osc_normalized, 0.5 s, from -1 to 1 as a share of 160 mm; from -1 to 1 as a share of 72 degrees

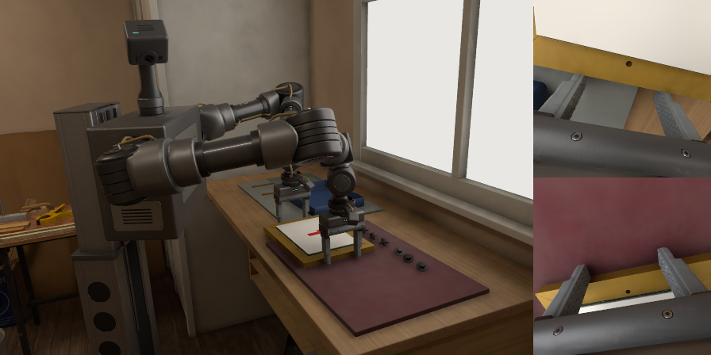R 522 -31 32, 1 -2 -100, -90 -43 0, 80. L 391 238 31, -1 2 -100, -90 -44 0, 80. Base. Camera 414 -1068 556, -7 96 -28, 100 6 -5

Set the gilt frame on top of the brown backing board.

[0.026, -0.053, 0.099, 0.002, 0.001, 0.001, -0.46, -0.026, 0.050, 0.101, 0.000, 0.000, 0.000, -0.45, 0.000, 0.000, 0.000]
